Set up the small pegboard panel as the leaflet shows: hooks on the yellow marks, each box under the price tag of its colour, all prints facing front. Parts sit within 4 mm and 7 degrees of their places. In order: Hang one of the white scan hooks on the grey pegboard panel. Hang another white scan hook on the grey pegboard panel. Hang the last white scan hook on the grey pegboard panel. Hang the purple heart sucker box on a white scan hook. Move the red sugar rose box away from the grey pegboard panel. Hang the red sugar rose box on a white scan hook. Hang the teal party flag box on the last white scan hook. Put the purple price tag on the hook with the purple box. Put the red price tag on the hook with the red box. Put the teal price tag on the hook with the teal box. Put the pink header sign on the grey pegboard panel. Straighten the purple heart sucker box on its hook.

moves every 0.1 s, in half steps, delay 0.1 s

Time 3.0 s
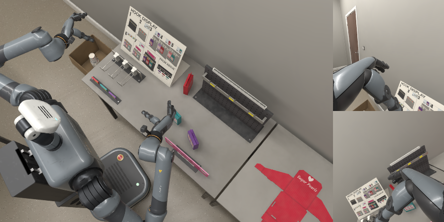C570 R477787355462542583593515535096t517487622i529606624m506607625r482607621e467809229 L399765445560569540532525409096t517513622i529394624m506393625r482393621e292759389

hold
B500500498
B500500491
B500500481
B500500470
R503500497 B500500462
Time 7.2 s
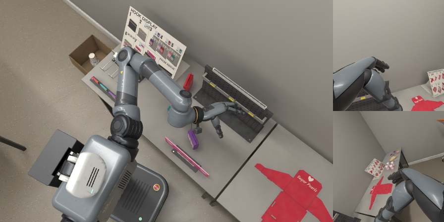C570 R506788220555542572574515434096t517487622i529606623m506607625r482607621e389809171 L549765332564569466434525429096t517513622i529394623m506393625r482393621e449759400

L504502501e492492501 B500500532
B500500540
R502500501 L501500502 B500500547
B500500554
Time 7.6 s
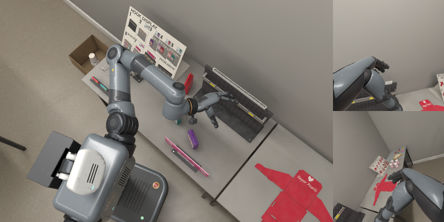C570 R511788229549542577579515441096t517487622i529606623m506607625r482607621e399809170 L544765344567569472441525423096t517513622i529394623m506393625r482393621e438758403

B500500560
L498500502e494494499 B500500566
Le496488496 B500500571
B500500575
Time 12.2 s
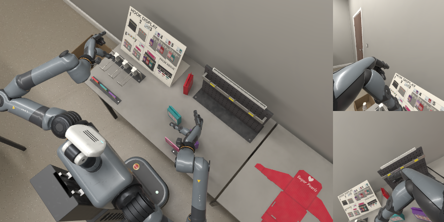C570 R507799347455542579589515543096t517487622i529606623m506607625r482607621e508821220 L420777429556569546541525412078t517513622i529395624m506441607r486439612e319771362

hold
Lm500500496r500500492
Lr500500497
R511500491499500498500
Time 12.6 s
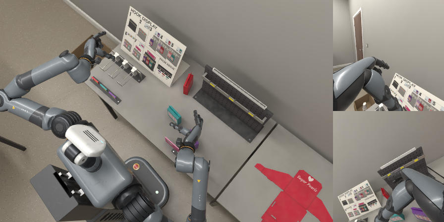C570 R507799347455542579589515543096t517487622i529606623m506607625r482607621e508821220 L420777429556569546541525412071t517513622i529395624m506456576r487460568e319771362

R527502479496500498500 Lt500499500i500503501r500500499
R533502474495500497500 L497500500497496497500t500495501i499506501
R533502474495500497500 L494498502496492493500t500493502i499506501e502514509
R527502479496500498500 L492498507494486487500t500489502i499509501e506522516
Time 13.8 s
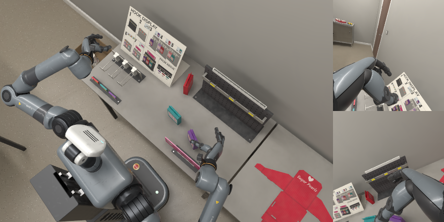C570 R531800325460553575591513540096t517487622i529606623m506607625r482607621e499814205 L415776433560558555572492431032t517489623i526425625m506456575r487460567e324778371

R574504420493504492500e470500481 L487504506483476475500t500503500i500501500
R574504420493504492500e477502486 L487504503485476476500t500499500i500499500
R574504420495504494500 L487504500482476476500t500496500
R575504419498506494500 L487506500482476476500t500495500m500500501
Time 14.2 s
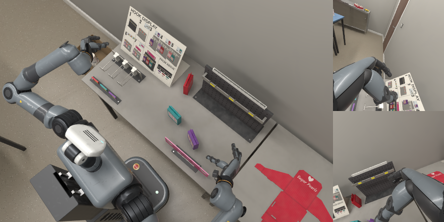C570 R547801307465558573592509537096t517487622i529606623m506607625r482607621e493814201 L412777434560554559580470447028t517486624i526427625m506456574r487460567e325777374

R575504419496506493500 L489508502482476476500t500489499i499512498m500500499r500500499
R574504420496506493500 L487510500482476476500t500499500i500500501m500501500r500500499
R574504420498506494500 L486510499482478476500t500501500i500498500r500500501
R569506424500506494500 L487510498482478476500m500500501r500500501
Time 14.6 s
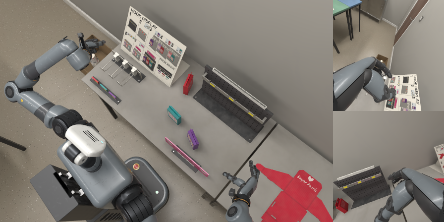C570 R563802290471561573594505533096t517487622i529606623m506607625r482607621e491814199 L409778434558551563580449468017t517478623i525433624m506456574r487460566e326778376

R566504430502508496500 L489512496481476474500t500501500i500498500
R552504444 L489514496479476476500
R537502463499504498500 L488516495479478476500
R521502479499504498500 L486518493479478476500e491502487
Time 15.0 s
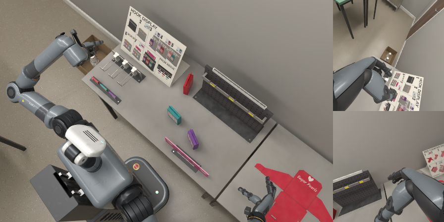C570 R577802275476561575596502529096t517487622i529606623m506607625r482607621e493814200 L406781433556550566572432490023t517481623i526427625m506456575r487460567e327781376

L486520493479478476500e486496481
L489520491480478477500e490502485
L491522489480478477500
L492526491478478477500
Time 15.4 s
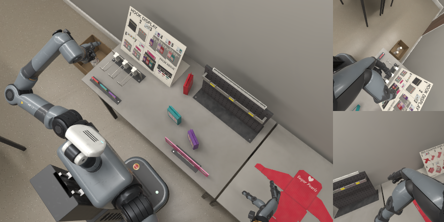C570 R580802272477562576596502528096t517487622i529606623m506607625r482607621e494813200 L404785432554550568559420512023t517481623i526427625m506456575r487460567e325782373

L492526491478480477500
L489528491478478477500
L491530489478478477500
L494534490478478477500
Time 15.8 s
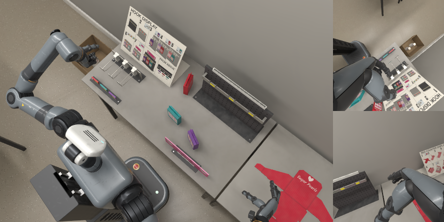C570 R580803272477562575596502527096t517487622i529606623m506607625r482607621e494813200 L402791430551552568540415534023t517481623i526427625m506456575r487460567e324787370

L496536490479478479500
L496538490479478479500
L496540490478478477500
L498542491476476478500
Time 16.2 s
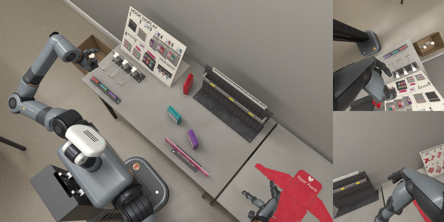C570 R580803272477562575596502527096t517487622i529606623m506607625r482607621e494813200 L401799427549555568518417553023t517481623i526427625m506456575r487460567e324793366

L500544494477476480500
L502548496477476480500
L505548496477476480500
L506550498477476480500
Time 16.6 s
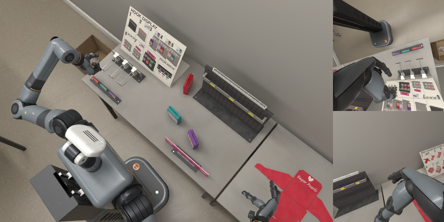C570 R580803272477562575596502527096t517487622i529606623m506607625r482607621e494813200 L401809426545559567494427568023t517481623i526427625m506456575r487460567e324800361

L508552501479476479500
L510552502480478480500
L511548504480478483500
L510538505485482486500
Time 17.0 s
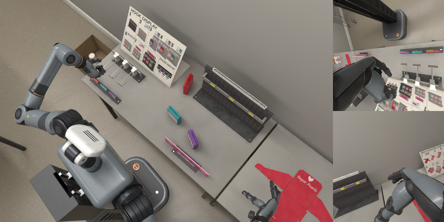C570 R580803272477562575596502527096t517487622i529606623m506607625r482607621e494813200 L402820426542563565471441576023t517481623i526427625m506456575r487460567e325807356

L508528503489488491500
L504518502492492494500
L503514503495494494500
L507518505493492492500
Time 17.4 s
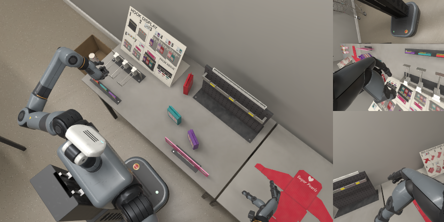C570 R580803272477562575596502527096t517487622i529606623m506607625r482607621e494813200 L404827426541566563459451577023t517481623i526427625m506456575r487460567e327810354

L511528506489488491500
L515540511485484489500
L519550516481478484500
L524554519479476481500
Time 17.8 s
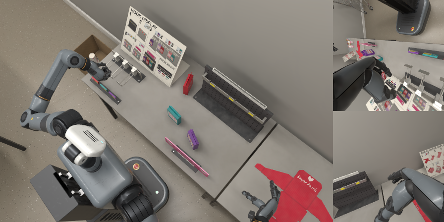C570 R580803272477562576596502527096t517487622i529606623m506607625r482607621e494813200 L406833428540568562449460576023t517481623i526427625m506456575r487460567e329814354

L528556521477476480500
L530556522477476483500
L532556525476476484500
L535554528474476483500
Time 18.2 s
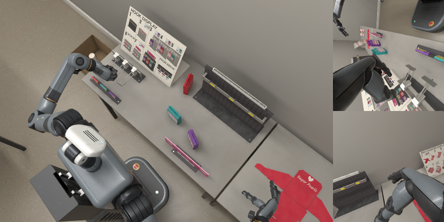C570 R580803272477562575596502527096t517487622i529606623m506607625r482607621e494813200 L412845432538573557431481570023t517481623i526427625m506456575r487460567e334821354

L538554528474476483500
L538550528474478485500
L536544527475480487500
L530534522481484490500
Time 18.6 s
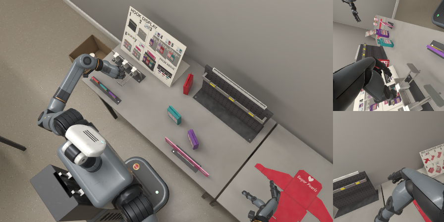C570 R580803272477562575596502527096t517487622i529606623m506607625r482607621e494813200 L420857438538579548419503559023t517481623i526427625m506456575r487460567e342828358

L520522514488490495500
L511512509495494497500
L503506503497498497500
L500502500
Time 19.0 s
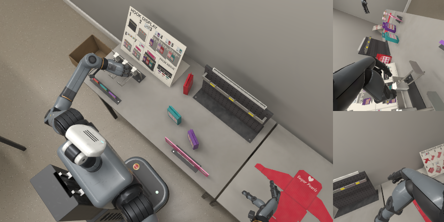C570 R580803272477562575596502527096t517487622i529606623m506607625r482607621e494813200 L425863442538582543415513550023t517481623i526427625m506456575r487460567e348831361

L500498500500500500500
hold
L500500500
hold
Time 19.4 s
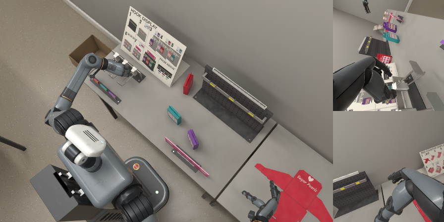C570 R580803272477562575596502527096t517487622i529606623m506607625r482607621e494813200 L425863442539582543415514550023t517481623i526427625m506456575r487460567e348831361

L508506503498500501500
L519512507
L528520511500502503500
L526526512498502504500
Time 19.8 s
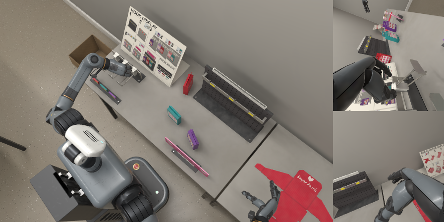C570 R580802272477562576596502527096t517487622i529606623m506607625r482607621e494813200 L428865443538582542415514550023t517481623i526427625m506456575r487460567e349831362

L522530516498500501500
L517532517t500499500i500502500
L513530515t500495500i500505500
L510526512i500505500
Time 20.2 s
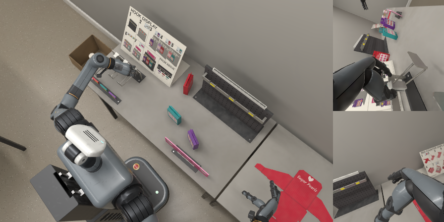C570 R580803272477562575596502527096t517487622i529606623m506607625r482607621e494813200 L432872446538583541415514551021t517480623i526428625m506456575r487460567e354832366

L508518506t500496500i500506500
Lt500496500i500506500
Li500506500
Lt500496500i500506500
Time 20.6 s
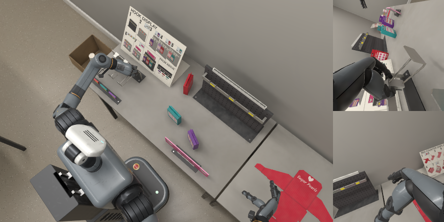C570 R580803272477562575596502527096t517487622i529606623m506607625r482607621e494813200 L434875447538583541415513551012t517475623i525436625m506456575r487460567e356833368

Lt500496500i500506500
Lt500499500i500502499
Lt500495498i499507497m500500499r500500499
Lt501490497i499511496m500500497r500500497
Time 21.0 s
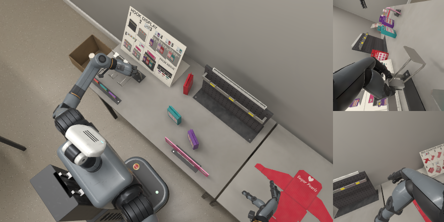C570 R580803272477562575596502527096t517487622i529606623m506607625r482607621e494813200 L434875447538583541415513551010t517474624i525439625m506456575r487460567e356833368

Lt501487497i499513496
Li499512496m500500497r500500497
Lt502487497m500500497r500500497
Lm500500497r500500497
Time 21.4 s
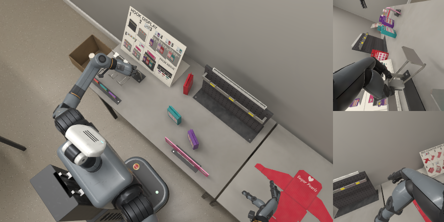C570 R580803272477562575596502527096t517487622i529606623m506607625r482607621e494813200 L434875447538583541415513551008t516472623i525440625m506456571r487460563e356833368

L501494502m500500497r500500497
L501476502e498498501
L504456499498500501500m500500497r500499497e495494507
L521440490494504502500e497488518
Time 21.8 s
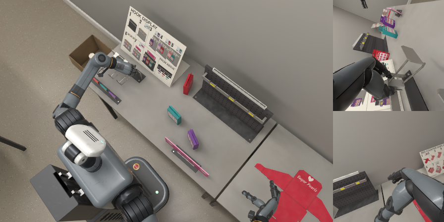C570 R580802272477562575596502527096t517487622i529606623m506607625r482607621e494813200 L434871447537583541415514550008t516472623i525440625m506456568r487460560e356833368

L542434482490506504500m500500497r500499498
L569442472484508506500
L589452465480510507500
L595456460480510507500t503487497m500499498r500499499
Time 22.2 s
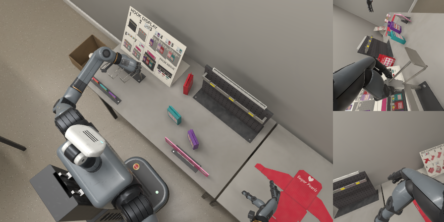C570 R580802272478562575596502527096t517487622i529606623m506607625r482607621e494813200 L445859442536588531417515553008t516472623i525440625m506456565r487459557e357830374

L595456457482508507500
L595458455485506507500e558494540
L594460453488504508500e563496533
L591464453491504508500
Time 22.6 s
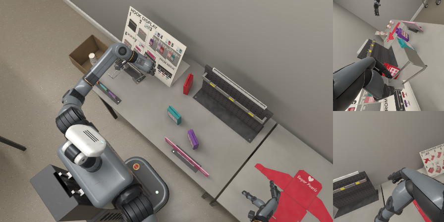C570 R580803272478562575596502527096t517487622i529606623m506607625r482607621e494813200 L466850432532593518419517556008t516472623i525440625m506455563r486458557e368827385

L583470455494502505500
L566476464495500504500
L546482474
L528488484498500501500
